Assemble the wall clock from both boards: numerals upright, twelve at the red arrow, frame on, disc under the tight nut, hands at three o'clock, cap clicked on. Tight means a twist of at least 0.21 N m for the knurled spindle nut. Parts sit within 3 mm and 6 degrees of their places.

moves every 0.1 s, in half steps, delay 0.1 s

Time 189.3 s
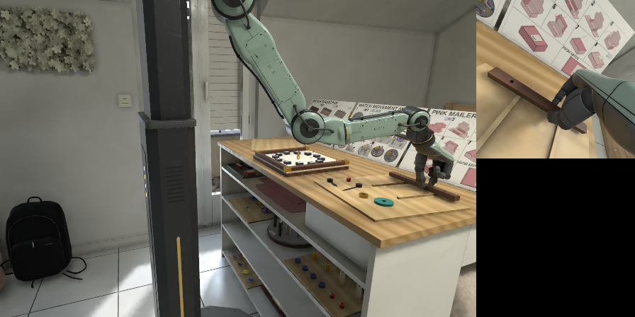C515 R664585486500600500597500525006t520538648i522573649m508553585r487548576e550533468

R499458503t501516495m500500496r500500497
R489448518i502483494m500500496r500500497
R477448539500498500500m500500496r500501497
R461458569
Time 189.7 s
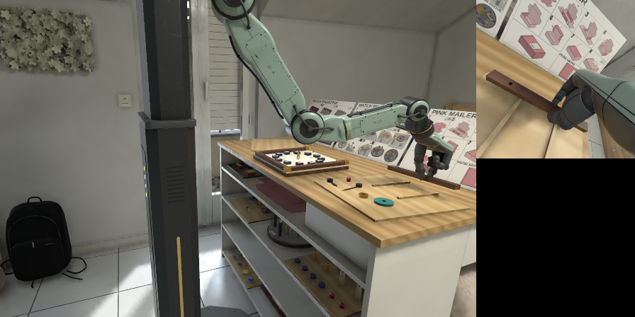C515 R662575490500600500597500526006t519538648i521573649m508553580r487549571e549533470

R449468592498498501500t502516495m500500497r500501497
R443482604498496501500
R440496607501496502500m500501497r500501498
R440500607501496502500
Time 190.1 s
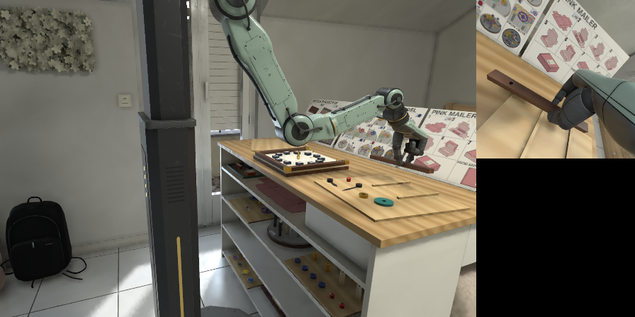C515 R649570512501600499596500528006t519538648i521573649m508553577r487550569e542537477

R439500605501496502500r499502499
R441500605
R440502607500496500500
R440500607500496500500
